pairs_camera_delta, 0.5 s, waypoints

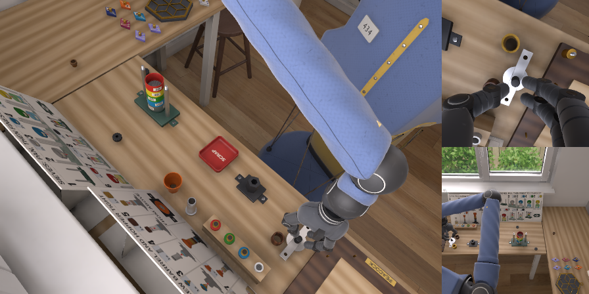R 214 229 840, -11 51 86, 90 41 -13, 18, tips 0 -21 176, 15 20 178, -15 19 178. Base. Camera 1621, 11 -51 -85

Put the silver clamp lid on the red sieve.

position x=-3 y=+15 z=+27 rotation rx=+0.0 ry=+0.0 rz=-0.1 grip=+1 thumb thumb_x=+0 thumb_y=+0 thumb_z=+0 index index_x=+0 index_y=+0 index_z=+0 middle middle_x=+0 middle_y=+0 middle_z=+0 | base forward=+0 left=+0 turn_left=+0.0
